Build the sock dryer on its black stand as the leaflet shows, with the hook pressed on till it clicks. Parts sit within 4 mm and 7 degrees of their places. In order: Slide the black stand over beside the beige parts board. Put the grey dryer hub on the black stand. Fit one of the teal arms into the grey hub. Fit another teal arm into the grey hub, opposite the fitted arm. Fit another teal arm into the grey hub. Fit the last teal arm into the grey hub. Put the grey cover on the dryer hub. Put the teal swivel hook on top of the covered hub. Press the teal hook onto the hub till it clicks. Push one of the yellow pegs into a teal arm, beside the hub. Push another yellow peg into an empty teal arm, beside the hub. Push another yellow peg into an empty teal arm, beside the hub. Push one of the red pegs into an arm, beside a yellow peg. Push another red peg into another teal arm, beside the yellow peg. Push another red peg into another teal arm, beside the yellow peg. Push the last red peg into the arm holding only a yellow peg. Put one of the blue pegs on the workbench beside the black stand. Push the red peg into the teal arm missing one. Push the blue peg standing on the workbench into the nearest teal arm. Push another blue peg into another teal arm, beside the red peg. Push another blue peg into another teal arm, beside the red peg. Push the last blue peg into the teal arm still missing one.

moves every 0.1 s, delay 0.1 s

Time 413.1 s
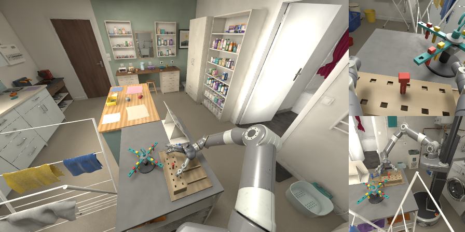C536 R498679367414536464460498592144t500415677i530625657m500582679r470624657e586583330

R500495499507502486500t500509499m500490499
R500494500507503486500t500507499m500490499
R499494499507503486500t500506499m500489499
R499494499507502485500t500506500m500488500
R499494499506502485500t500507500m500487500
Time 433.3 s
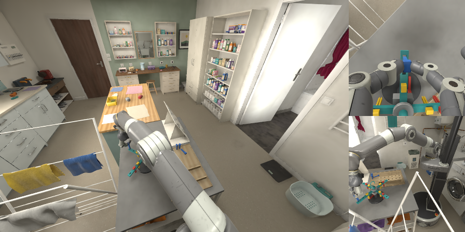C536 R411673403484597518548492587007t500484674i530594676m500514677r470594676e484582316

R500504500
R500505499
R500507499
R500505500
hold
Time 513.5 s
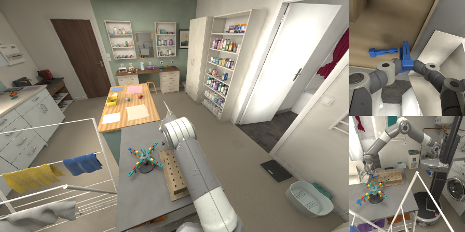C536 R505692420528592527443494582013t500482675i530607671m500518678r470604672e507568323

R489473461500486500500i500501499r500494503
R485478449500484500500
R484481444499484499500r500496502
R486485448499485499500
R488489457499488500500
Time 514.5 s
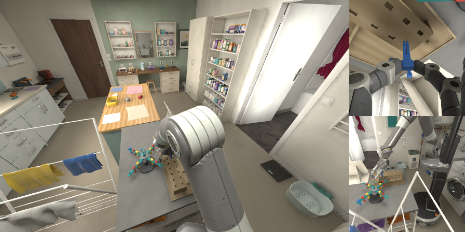C536 R494681383516592535415494553013t500482675i530603674m500517678r470595676e511544297

hold
hold
hold
R501503499502500501500
R502507498503500502500
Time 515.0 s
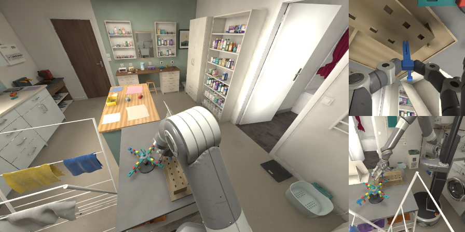C536 R495683383514592537416492553013t500482675i530603674m500517678r470595676e510545297

R501507498503500501500
R501506499
hold
hold
R500501500t500522490i500504497m500464481
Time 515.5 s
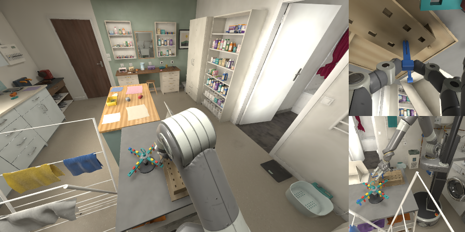C536 R495684383514591539416491553013t500482675i530603674m500518678r470595676e507546297

Rt500508497i500502499m500487495
Rt500499500i500501500m500501500
Rt500498500m500501500
Rt500497500m500502500
Rt500496500i500499500m500503500
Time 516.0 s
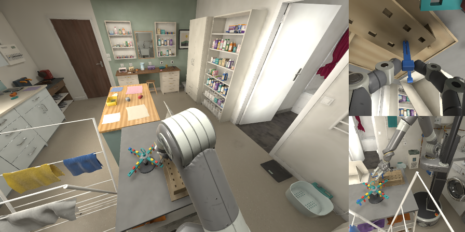C536 R495685383514591539416491553019t500479675i530603674m500521678r470595676e507546297

Rt500493500i500511493m500506499r500515492
Ri500514491m500504500r500517491
Rt500496501i500513491r500516490
Ri500508494r500514490
Ri500507494r500512490
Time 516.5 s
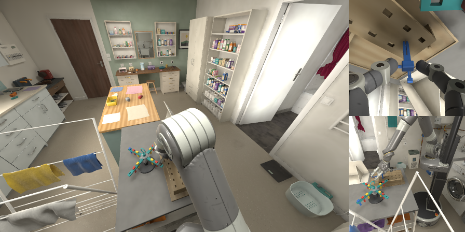C536 R495685383514591539416491553030t500472676i530617664m500526678r470614666e507546297

Ri500507494r500510492
Rr500506495
hold
Ri500504496
R500498500
R500489500i500504497
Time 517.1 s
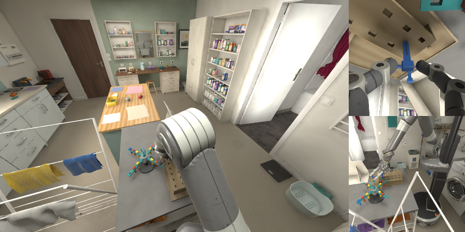C536 R495685383514591539416491553030t500472676i530622660m500526678r470625657e508546297

R501481500499499501500t500505500i500504497m500495500e510490491
R502482500495494503500t500504499i500502498m500493498r500499501e520490498
R501487501491489504500t500501500i500501499m500499500r500500499e530493507
R502492502488487505500t500506498i500499500m500492497r500499501e531497513
R502495502487486505500t500516494i500498501m500477491r500494505e529501517
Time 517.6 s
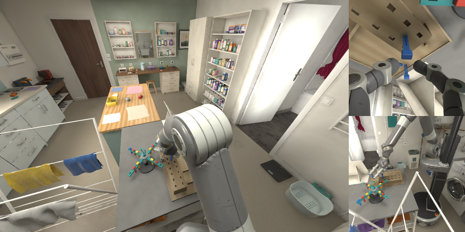C536 R495677383506595531410491544023t500475676i530622659m500521677r470624658e519542297

R501495502487486505500t500501500i500503497m500499500r500501500
R501496502487487505500t500508498i500503498m500491497r500497502
R500497502488488504500t500493503i500503497m500513505r500503497
R500498502492487503500t500495502i500505496
R500500501496485501500i500504496
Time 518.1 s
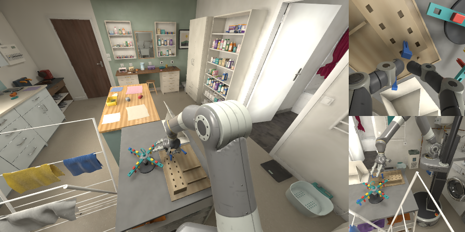C536 R495674384494599510403492521009t500482674i530620661m500514676r470622659e530544306

R501501501498479500500r500502499
R501502501498472500500
R500503501498467500500
R500502502498465500500
R500502501498465499500
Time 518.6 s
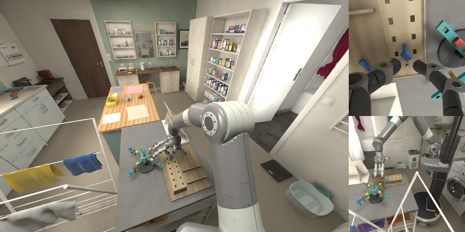C536 R495675384491600501405492471019t500478675i530624657m500520678r470625657e536548312

R500502502498465499500
R499502501498468499500
R500501501499473499500
R500501500500480499500
R500501500500487500500
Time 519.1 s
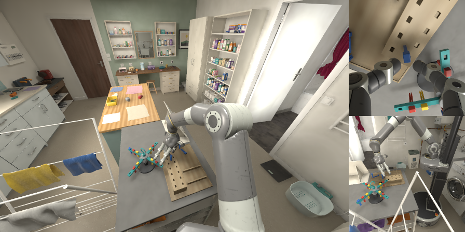C536 R495676384495600494438492422019t500478675i530624657m500520678r470625657e539552317

R500500500499493500500
hold
hold
R499502500
R499509499501501500500
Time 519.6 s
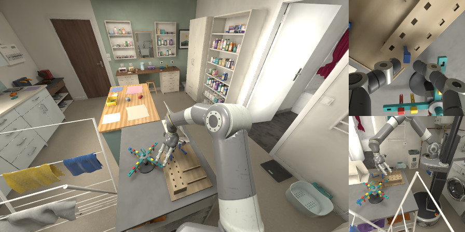C536 R495676385496600493445492417019t500478675i530624657m500520678r470625657e539553319

R499516499502502499500
R499516499
R499513500
R501508500
hold
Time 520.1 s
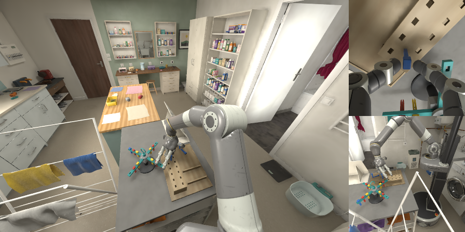C536 R494684384496600495444494417019t500478675i530624657m500520678r470625657e538555321

hold
hold
Rt500503500m500496500
Rt500504500
Rm500496500
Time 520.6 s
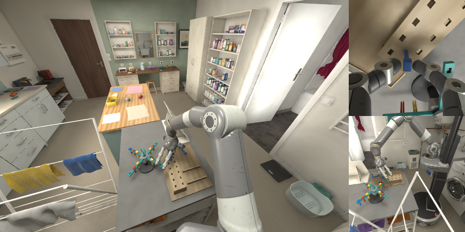C536 R495684384496600495444494417015t500480675i530624657m500518678r470625657e538555321

Rt500504500m500496500
Rt500504500m500495500
Rt500505498i500499501m500491496r500499501
Rt500516493i500495504m500474487r500496503
Rt500526486i500493506m500460475r500492506
Rt500529484i500492506m500458473r500493506
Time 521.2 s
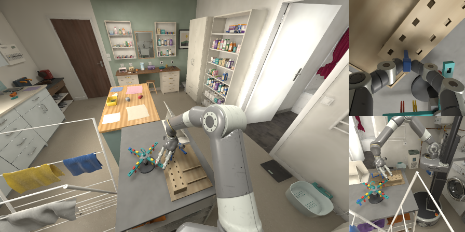C536 R495684384496600495444494417008t500483675i530622659m500514677r470622659e538555321

R500498500i500492506m500457473r500492506
R500495500i500492506r500492506
R499487499i500492505r500492506
R497480497500499501500i500492505r500492505
R489479490500497501500i500492505r500492505
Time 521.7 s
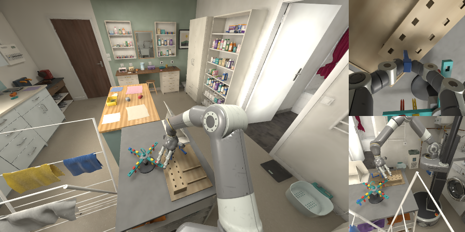C536 R494680384496600495444493417007t500484674i530609668m500514677r470610668e539552318

R481481483501496501500i500492505
R473481477501496501500i500492504r500494503
R469480474501496501500i500492504
R472484477500496501500i500494503r500496502e489489484
R480491482500497501500r500495502
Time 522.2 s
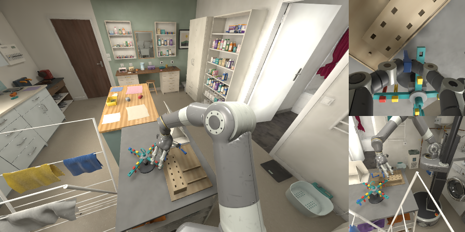C536 R481669373494600497451494413007t500484674i530597675m500514677r470600674e534545309

R488500490500498500500
R494508495
R498512498r500498501
R500511500
hold
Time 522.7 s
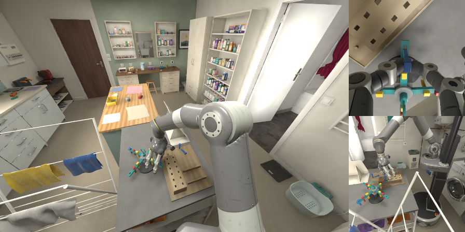C536 R476671369495600496453494412007t500484674i530595676m500514677r470595676e532546309

R501501500
hold
hold
R501502499
R501504498
R501504499
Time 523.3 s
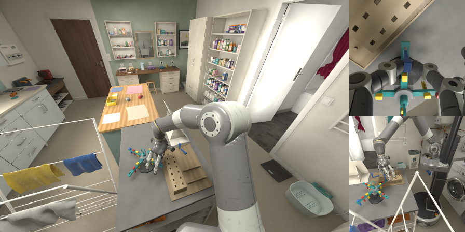C536 R477673368494600496453494412007t500484674i530595676m500514677r470595676e532546310

R500504500
R500506500
R500507500
R500505500
hold
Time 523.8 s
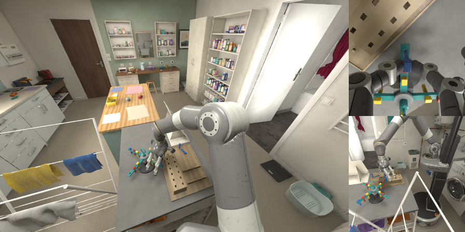C536 R477676368494600496453494412007t500484674i530595676m500514677r470595676e532547311

hold
hold
R500509500
R500519500
R500526500
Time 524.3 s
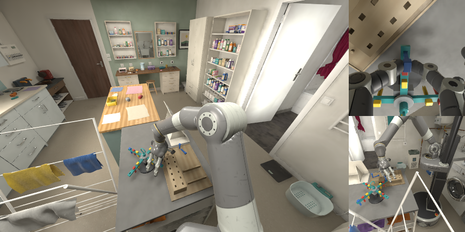C536 R477680369494600496453494412007t500484674i530595676m500514677r470595676e531549313

R500526500
R500516500
Rt500521490m500466481
Rt500507497m500487495
Rt500499500m500501500
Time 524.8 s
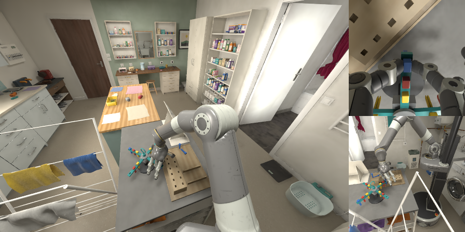C536 R477687369494600496453494412008t500484674i530595676m500515677r470595676e530552317

Rt500498500m500502500
Rt500497500m500503500
Rt500497500
hold
Rt500498500i500508496m500502500r500509496
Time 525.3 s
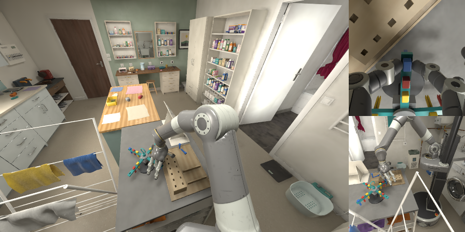C536 R477687369494600496453494412015t500480675i530595676m500518678r470595676e530552317

Rt500498500i500518490m500502500r500517491
Rt500498501i500520488m500502501r500520488
Rt500498501i500518488r500518487
Rt500498501i500513490m500501500r500512490
Ri500508493m500501500r500509493
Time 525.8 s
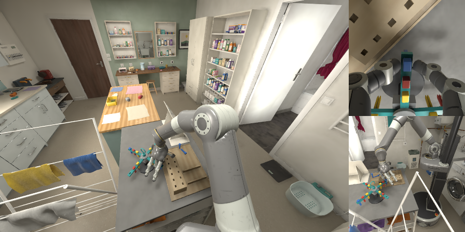C536 R477687369494600496453494412020t500477676i530619661m500521678r470619661e530552317

R500498500i500505496
R500490500
R501481501500500501500i500501499
R506480507501501502500r500500499
R512485516501501502500i500500499r500501499
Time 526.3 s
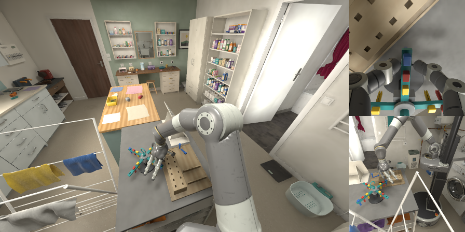C536 R478680371492600497452494412021t500477676i530621660m500521678r470622659e533550314

R521493530501502503500r500502498
R528498542502502505500i500503497r500505496
R533500548503502506500i500503497r500504496
R535500550503503505500i500503497r500502498
R534500550503503505500i500503497
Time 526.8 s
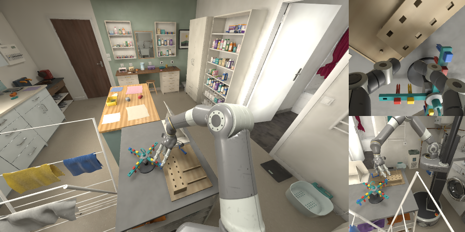C536 R493679393485599501449493414021t500477676i530619662m500521678r470625656e544555321

R533500550503503505500i500506495
R534500549503503505500i500507494
R533502547504503505500i500507493
R527508539504502504500i500503497
R520515530503502503500i500502498
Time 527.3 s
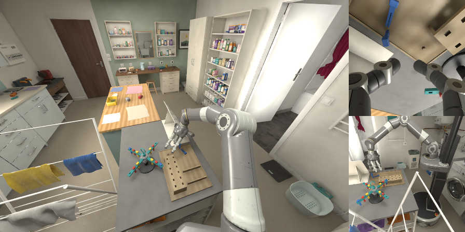C536 R510680419476597507446492416021t500477676i530622659m500521678r470625657e555568331

R512521518502501502500i500503497
R505523508i500504496e500514509
R502519503
R499514500
R500507499
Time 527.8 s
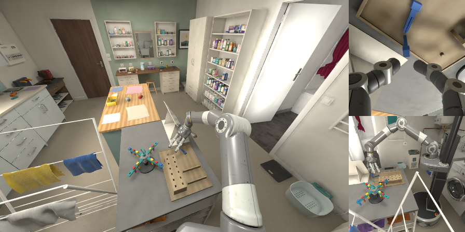C536 R514691424474596508445493417021t500477676i530622660m500521678r470625657e557576336

hold
hold
hold
R499509500500502500500
R499518499500503499500
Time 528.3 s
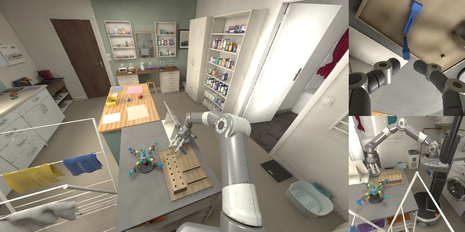C536 R514693424474596509444493417021t500477676i530622660m500521678r470625657e557576337

R499519499
R500513500500500500500
R501506500
R500502500
hold
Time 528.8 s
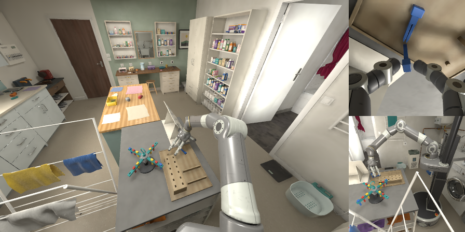C536 R513699424475596509443493418021t500477676i530622660m500521678r470625657e556579338

hold
Rt500504500i500503497m500496500
Rt500505500m500495500
Rt500505500m500495500
Rt500505500m500495500
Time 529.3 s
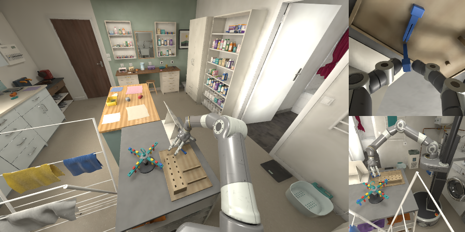C536 R513699424475596509443493418013t500481676i530621660m500517678r470625657e556579338

Rt500505500m500495500
Rt500505498i500503497m500490496r500498501
Rt500516492i500500499m500473486r500494505
Rt500527485i500497503m500459474r500493506
Rt500529484i500494504m500457472r500492506
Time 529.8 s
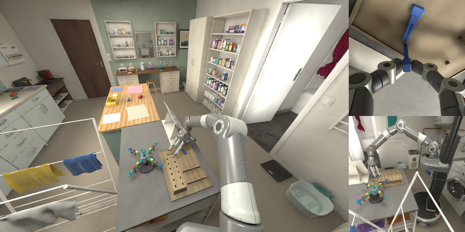C536 R513699424475596509443493418008t500484675i530617664m500515677r470620661e556579338

R500498500i500494504m500456472r500492506
R500494500500501500500t500528485i500493505r500492506
R500486500500505500500i500492505r500492505
R499477499500511500500i500492505r500492505
R492466498500520499500i500493504r500492505
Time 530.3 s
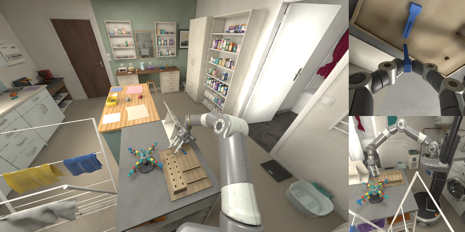C536 R513691424477596512433493426007t500484675i530605671m500515677r470607670e555575335

R484459497500528499500i500493504r500492505
R471461496500533499500r500492504
R462468494499534499500i500496502r500493503
R455478494499534498500i500497501r500495502
R451485494499534498500
